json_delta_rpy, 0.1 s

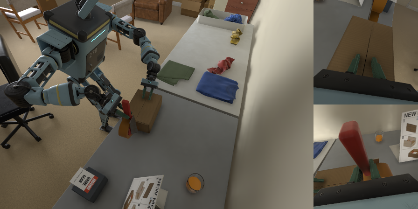R 568 -448 244, 87 -3 -49, 0 -100 5, 22. L 572 -202 120, 1 -73 -69, -100 -2 1, 34. Base. Camera 837 -845 905, -18 60 -78, 95 32 3

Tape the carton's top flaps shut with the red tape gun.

{"right": {"position": {"x": -0.3, "y": 5.1, "z": 0.2}, "grip": 0.00}}
